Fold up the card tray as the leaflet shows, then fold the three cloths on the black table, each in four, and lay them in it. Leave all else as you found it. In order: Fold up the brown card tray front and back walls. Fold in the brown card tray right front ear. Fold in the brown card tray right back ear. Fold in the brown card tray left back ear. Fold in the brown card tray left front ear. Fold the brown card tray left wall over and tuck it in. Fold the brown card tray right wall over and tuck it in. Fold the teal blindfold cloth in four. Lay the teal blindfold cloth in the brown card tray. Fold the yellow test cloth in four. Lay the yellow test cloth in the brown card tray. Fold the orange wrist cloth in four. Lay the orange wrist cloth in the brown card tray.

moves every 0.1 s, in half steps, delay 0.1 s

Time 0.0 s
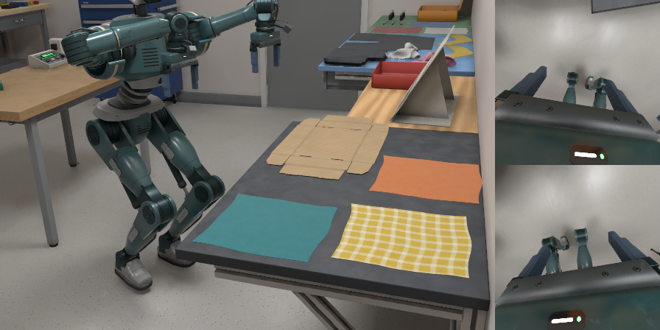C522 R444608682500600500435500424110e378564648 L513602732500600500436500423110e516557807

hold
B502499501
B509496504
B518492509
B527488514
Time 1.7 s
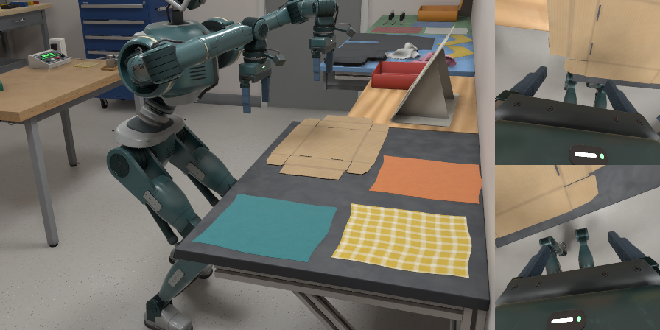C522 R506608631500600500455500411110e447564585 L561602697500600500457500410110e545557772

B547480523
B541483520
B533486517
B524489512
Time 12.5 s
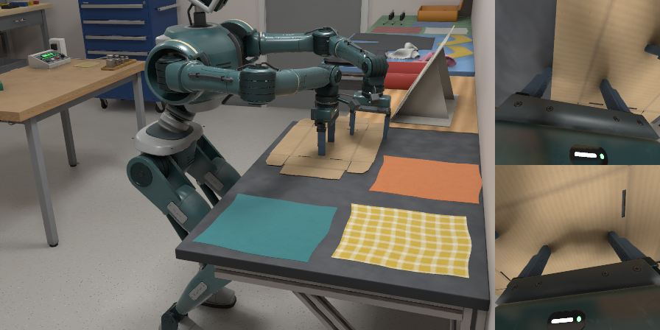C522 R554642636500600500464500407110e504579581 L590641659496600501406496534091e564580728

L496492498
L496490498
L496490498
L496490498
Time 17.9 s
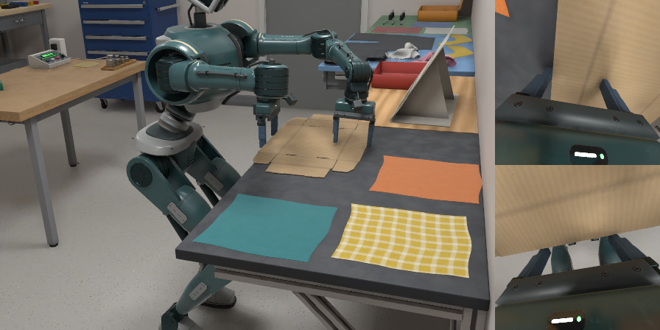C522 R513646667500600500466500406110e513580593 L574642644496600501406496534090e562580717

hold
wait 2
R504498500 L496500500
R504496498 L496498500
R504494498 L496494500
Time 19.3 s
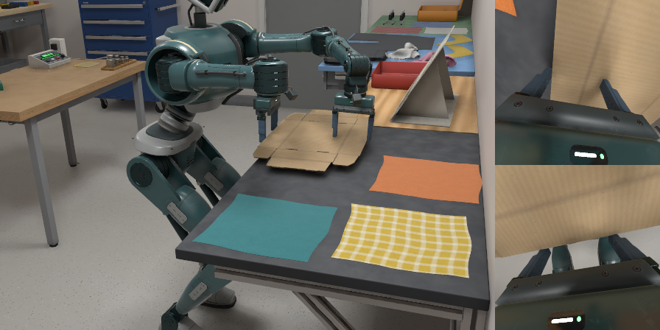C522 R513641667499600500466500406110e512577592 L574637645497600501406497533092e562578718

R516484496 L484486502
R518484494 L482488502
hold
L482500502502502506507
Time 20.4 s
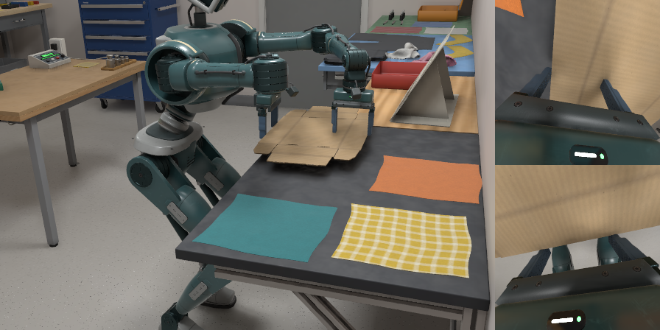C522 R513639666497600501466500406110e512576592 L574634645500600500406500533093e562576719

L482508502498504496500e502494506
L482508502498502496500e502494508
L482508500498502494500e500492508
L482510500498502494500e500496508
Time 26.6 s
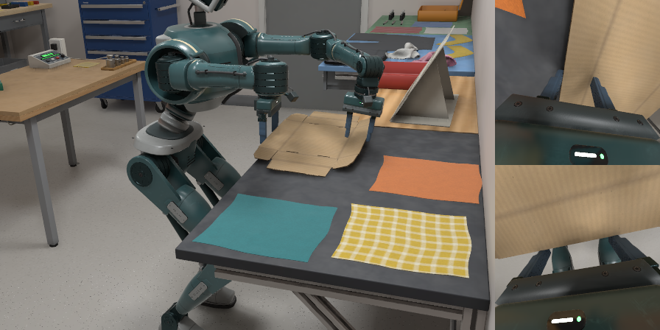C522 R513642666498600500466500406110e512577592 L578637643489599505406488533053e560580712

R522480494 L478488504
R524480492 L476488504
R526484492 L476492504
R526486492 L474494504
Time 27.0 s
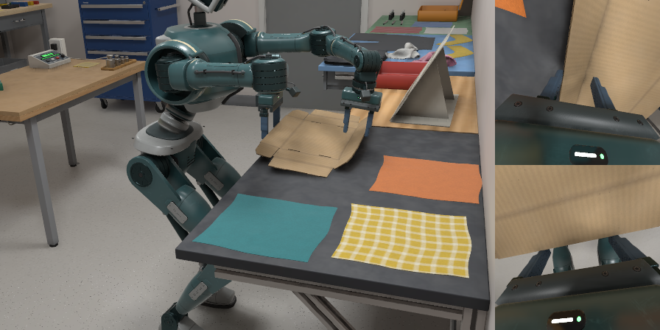C522 R515638666498600501466500406110e511575591 L577633644490599504406489533053e561577714

R528486492 L474498506
R528488490 L474500506
R524488490 L476498506
R522488492 L478494506
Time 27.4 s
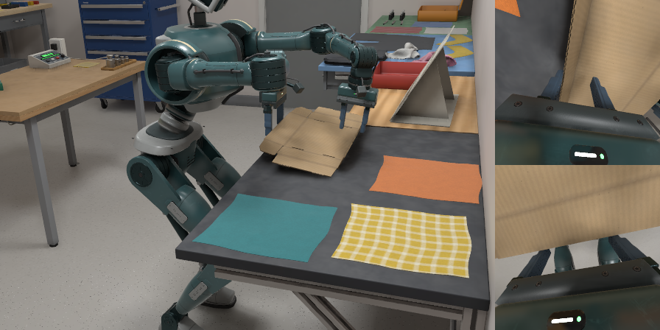C522 R518636665499600500466500406110e511574590 L574631645489599504406488533052e561575715

R516492494
L492500502
hold
hold
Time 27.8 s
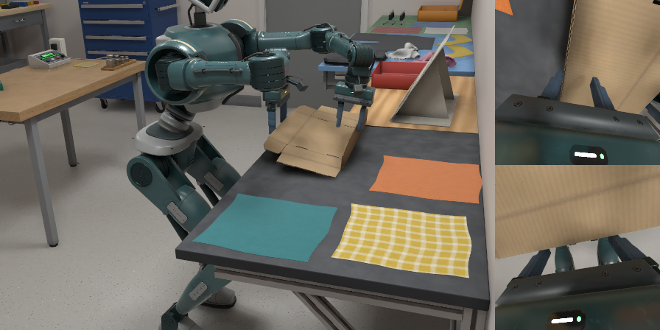C522 R520634664499600500466500406110e510573590 L572630646488599505407487534052e561575716

L496500502500500502500
L492502502500500500519
L482504506498500498500
L474508508498502494534
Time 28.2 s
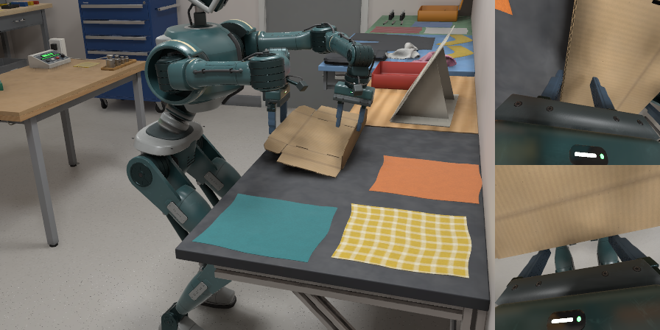C522 R520634664499600500466500406110e510573590 L571630646488599505406488533052e562575717

L472514508498500494500
L474518508498500494526
L474520508498500494500
L478520508498502496500
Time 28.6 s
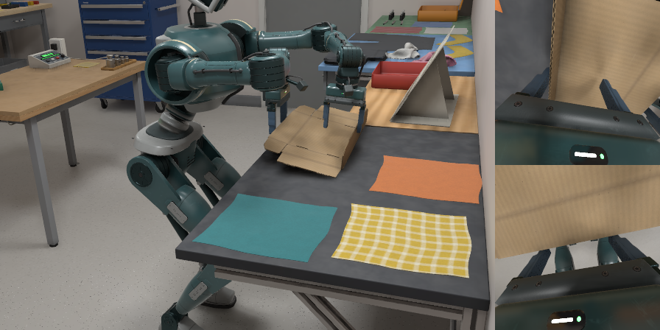C522 R520634663499600500466500406110e510573589 L567632647494600502406494533095e563575721

L484520506498502498500
L488524504500502500500
R506500500 L490524502502500502500e500506500
L492524502e500506498
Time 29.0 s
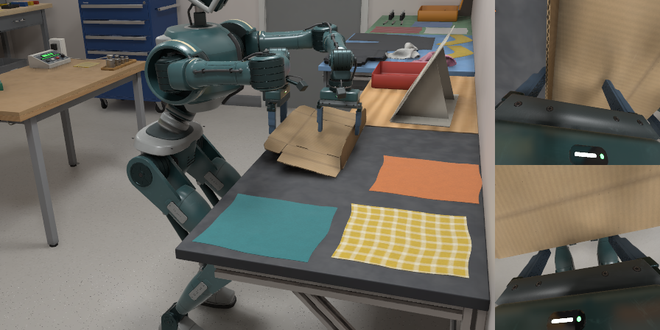C522 R520634664499600500466500406110e510573589 L565634648499600500406500534101e563575723

R508500498 L492524504e500510496
R510500496 L490526504e500512496
R514500496 L490526504
R516498494 L490524504
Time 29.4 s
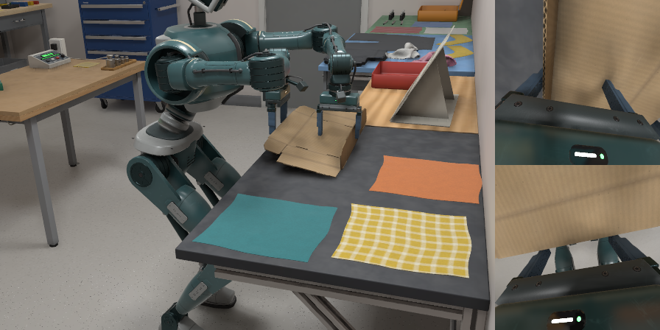C522 R520634664499600500466500406110e510574589 L565637648500600499406500533102e563576723

hold
hold
R514498496
hold
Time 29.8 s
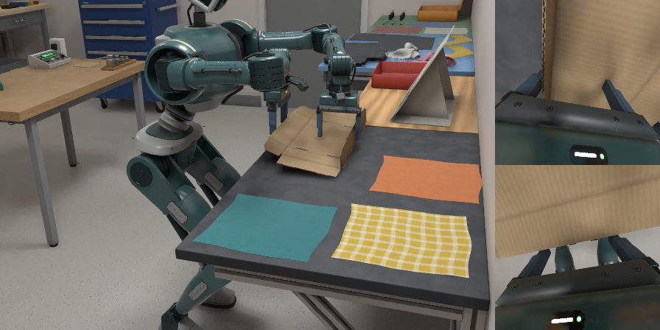C522 R521634663499600500466500406110e510574589 L565638648500600499406500533102e563576723

L490520504
R516498496 L492522504
hold
R516500494 L492524504
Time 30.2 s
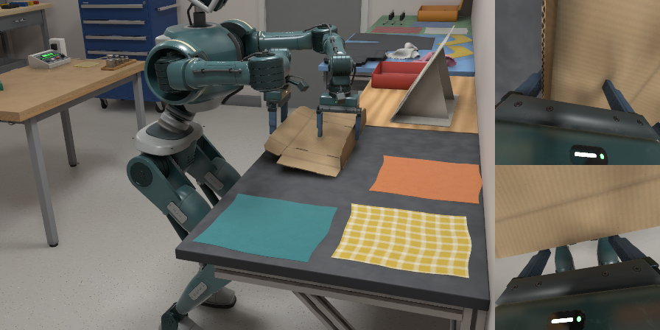C522 R521634663499600501466500406110e510574589 L565638648500600499406500533102e563576723

R518500494 L490524504
R518500494 L490526504
R520500494 L490524504
R520500494 L490524504
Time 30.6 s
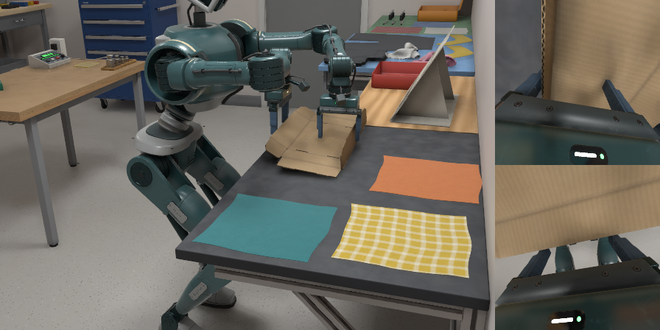C522 R522634663499600501466500406110e510574589 L565639648500600499406501533102e563577723

R520500494
R518502494 L488518504
R518502494
R518500494 L488516504
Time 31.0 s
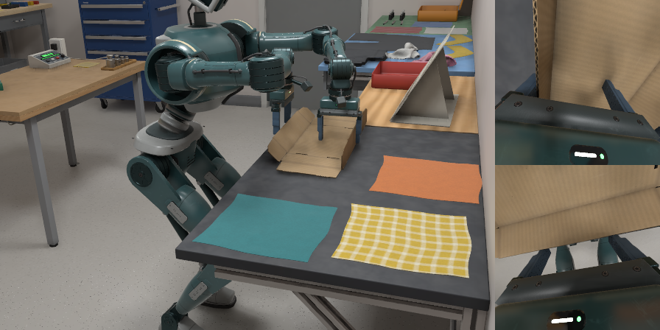C522 R523634662499600500466500406110e510574589 L565641648501600499406501533102e563578723

hold
R510500496
hold
hold
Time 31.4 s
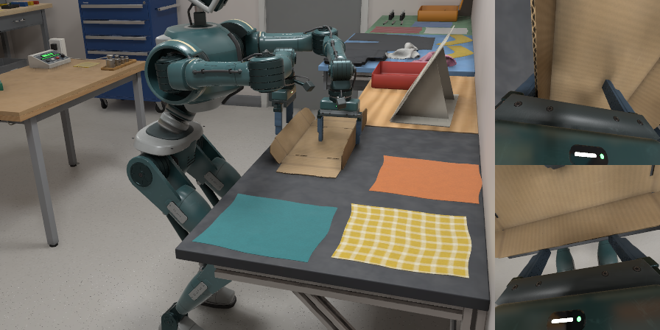C522 R525634662499600500466500406110e510574589 L565641648500600499406501533102e563578723

R512498496
R516494494 L490514502502502504500
R522492492
R524490490
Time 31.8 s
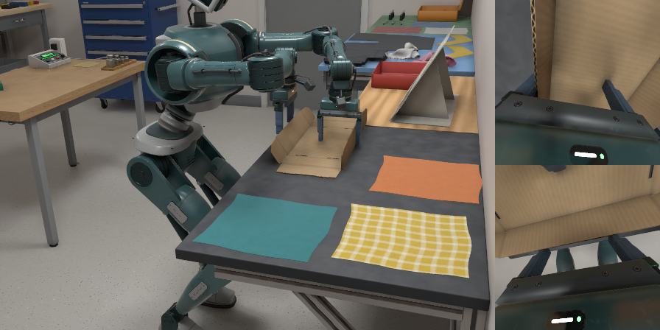C522 R526633662499600500466500406110e510573589 L565641648501600499406501533101e563578723

R524492490
R524494490
R526496490498500494500
R526498490496500490500
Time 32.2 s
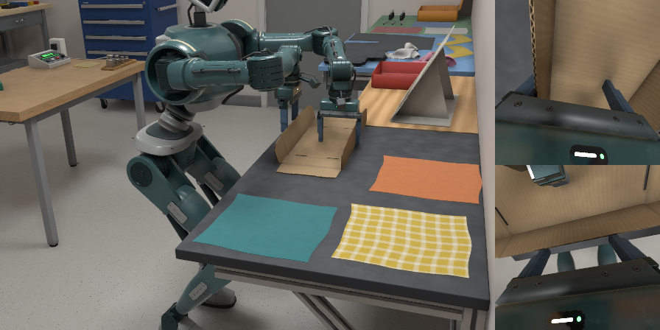C522 R530631660499600500466500406110e509573588 L565642648501600499406501533101e563578723

R524500490496500488500
R522502490496500488500
R520504492494500484500
R520504492492500482500
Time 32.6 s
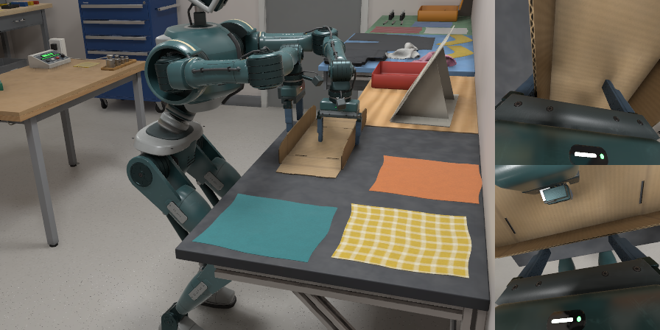C522 R534631658506600498466500406110e509572588 L565642648500600499406500533101e563578723

R520502492494500482500e500486506
R520504492494500484500e498484500
R518504494496500486500e500494502
R514506494496500488500e500498500
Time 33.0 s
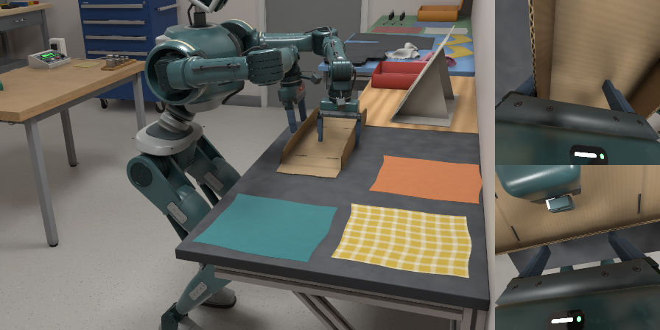C522 R537632657517598493466499406110e509569589 L565642648500600499406500533101e563578723

R514506494496500490500
R512506496
R510504496
hold
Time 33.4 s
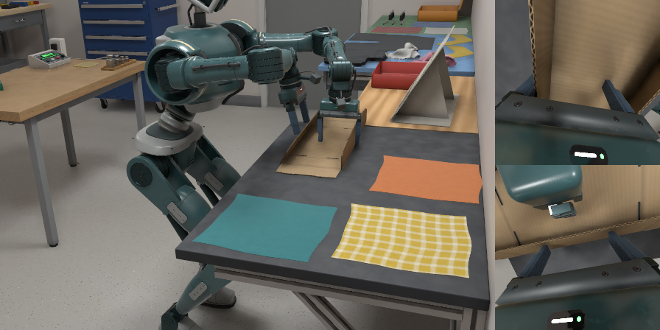C522 R539633657523597491466499406110e509569589 L565642648500600499406500533101e563578723

hold
hold
R494500502500500502500
R486498504502500506500
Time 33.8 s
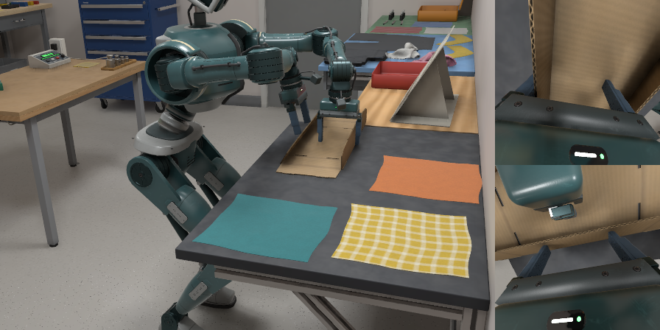C522 R539633656523597491466499406110e509569589 L565642648500600499406500533101e563578723

R484496506504502512500
R486496506506502514500
R484496506506500516500
R482498506506500518500
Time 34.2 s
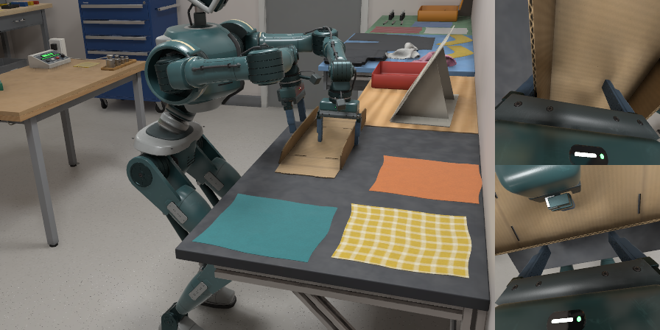C522 R535632658515599494466499406110e509569589 L565642648499600500406499534100e563579723

R482498506506500516500
R480500508506500514500
R478504508504500512500
R478506508504500510500
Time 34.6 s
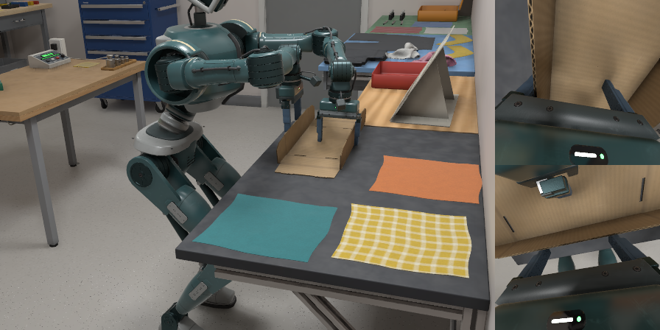C522 R531631660503600498466500406110e509571588 L564642648499600500406499534100e563579723

R486504504
R494502502
hold
hold
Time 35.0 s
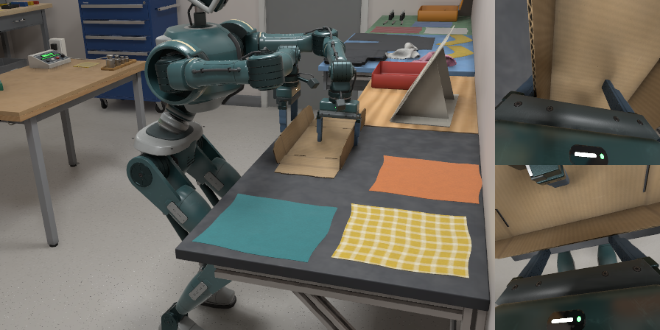C522 R528632660500600500466500406110e509572588 L564642648498600500406498534100e563579723

R498502500 L500498500
R496502502 L504488498500500500495
R492502502 L516486492502500500500
R490502504 L528488488502500504486
R490504504 L538490486502500508500
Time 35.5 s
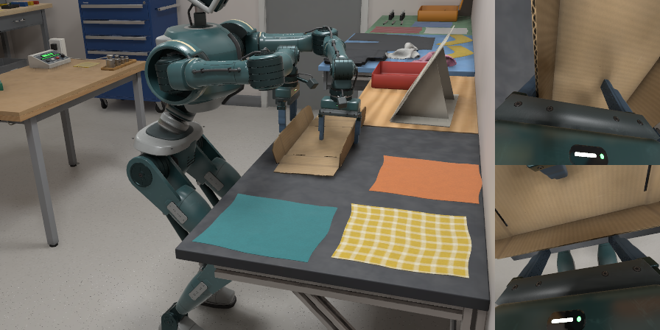C522 R527632661500600500466500406110e509572588 L566640648498600501406498534095e563578722

R490506504 L544488484504500510483
R488504504 L546482482506500512500
R488502504 L546476482506500512479
R490502504 L542472486504500510500
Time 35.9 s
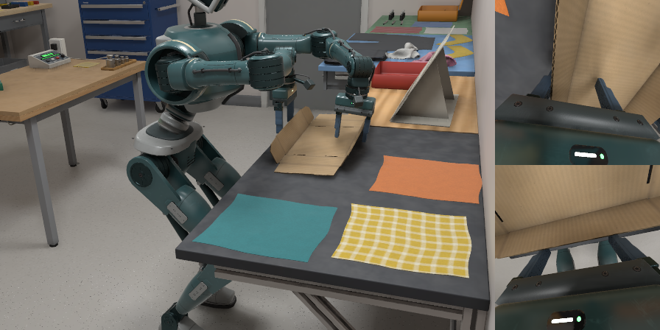C522 R525633662500600500466500406110e510573589 L574637644490599504406489533070e561579715

R492504504 L532470488502500508500
L518480494
R498500502
hold
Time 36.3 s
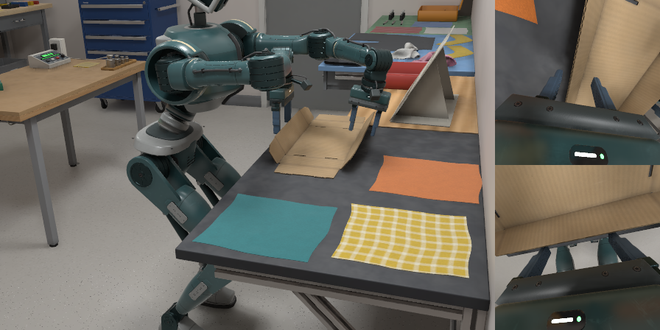C522 R524634662500600500466500406110e510573589 L581632642484598506407483533055e558578706

L500500500500500500500
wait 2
R504502498 L492500502500500500497
R508502496 L484500506500500500495
R510502496 L480500508e508490520
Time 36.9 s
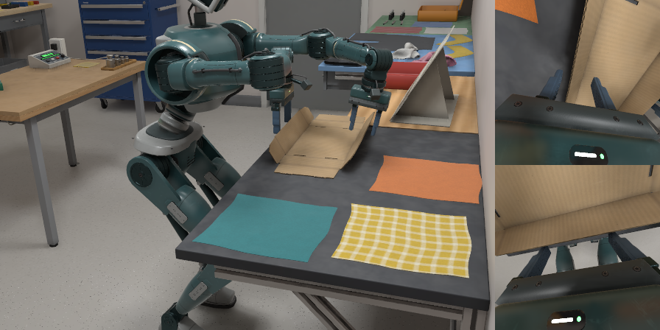C522 R524634662500600500466500406110e510573589 L581632642484598506407483533054e558578707

R510500496 L482500508500500500493
R514496494500500498500 L482496508
R520490492498500496500 L484494508500500500492
R524490490498500494500 L484492506
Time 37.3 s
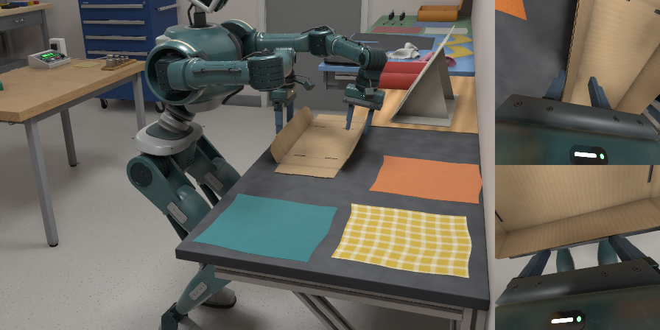C522 R526633661501600500466500406110e510573589 L577631643484599506407483533043e560576711

R524492490498500494500 L484494506500500502493
R526494490498500494500 L486494506
R526496490498500494500 L488496506502502500496
R524498492498500494500 L486498504
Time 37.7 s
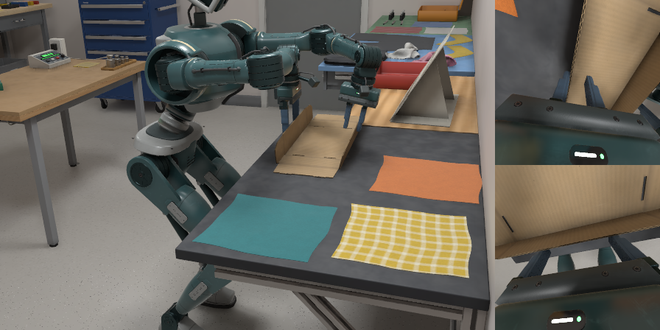C522 R531632659505600498467500406110e509572588 L574630645484599506407483533029e561576714

R522500492496500492500 L484502506
R520502494496500490500 L482502506500500504500
R520504492496500488500 L480504508502500506500
R520508492496500486500 L480506506502500508500
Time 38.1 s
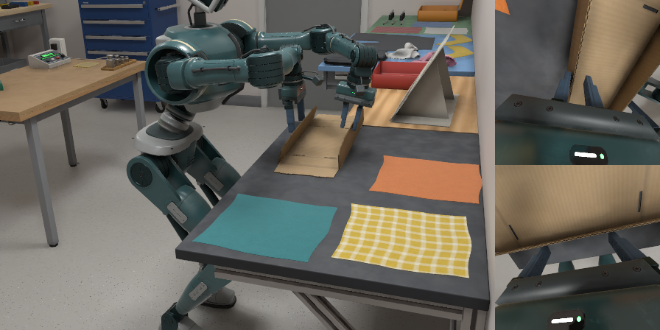C522 R535631658509600496467500406110e509571588 L571630646484599506407483533026e561576715

R518510492494502486500 L480508506502500508500
R518510494494502488500 L480508506504500508500
R518512494496500488500 L480512508504500510500
R518514492496500488500 L482514506504500510500
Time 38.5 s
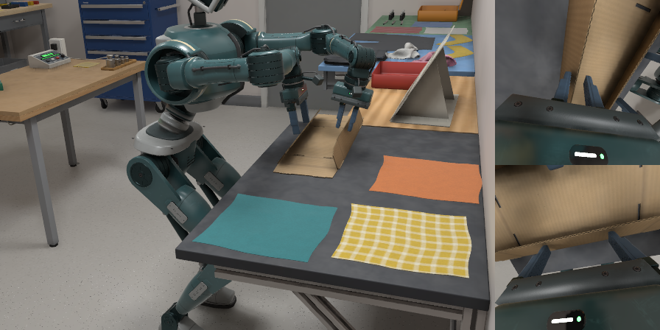C522 R539633657518598493466499406110e509570589 L568631647480598508408479533026e562577716

R516512494496500488500 L484516506504502508500
R518512492496500488500 L486518506504502508500
R518516492496500490500 L486516504504500508500
R514514494496502494500 L490512504
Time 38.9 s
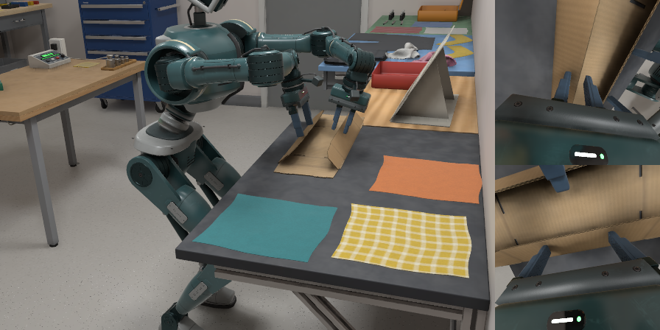C522 R541634656526596491467500406110e509571589 L565633648475596510409474533026e562579716

Re502498502
L494510502502502506500
hold
hold
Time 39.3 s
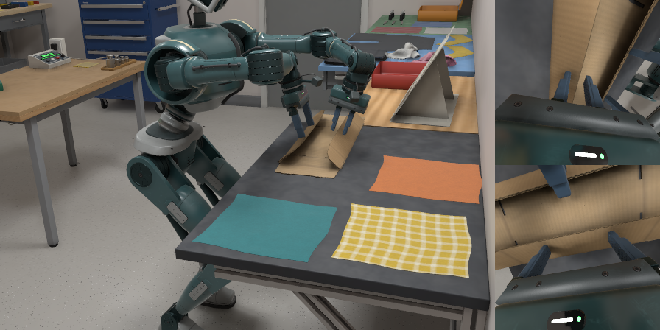C522 R542635655528595490467500406110e510570589 L565633648474596510409472532026e562579716

hold
hold
L494508502
hold
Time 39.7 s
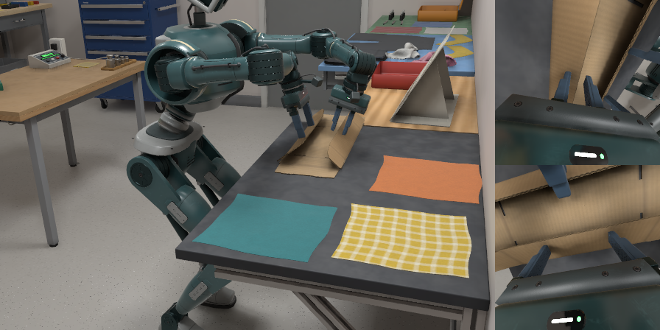C522 R542635655528595490467500406110e510570589 L565633648473596510410471532026e562579716

hold
hold
hold
hold
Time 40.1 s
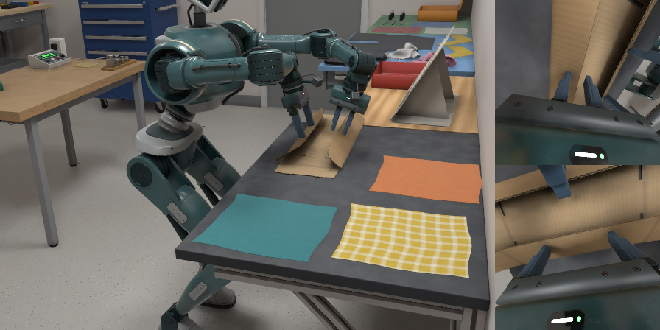C522 R542635655528595490467500406110e510570589 L565633648473596510410471532026e562579716

hold
hold
hold
hold
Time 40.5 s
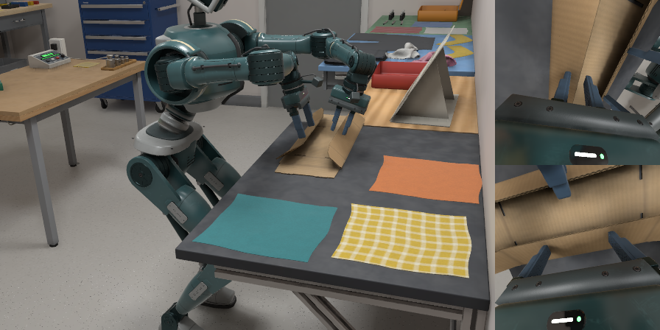C522 R542635655528595490467500406110e510570589 L565633648473596510410471532026e562579716

hold
hold
hold
hold
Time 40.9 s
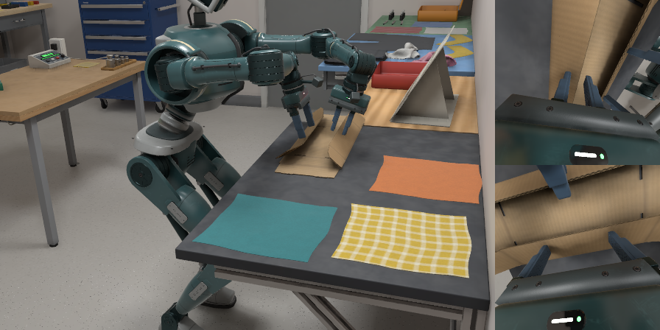C522 R542635655528595490467500406110e510570589 L564633648473596510410471532026e562579716

hold
hold
hold
hold
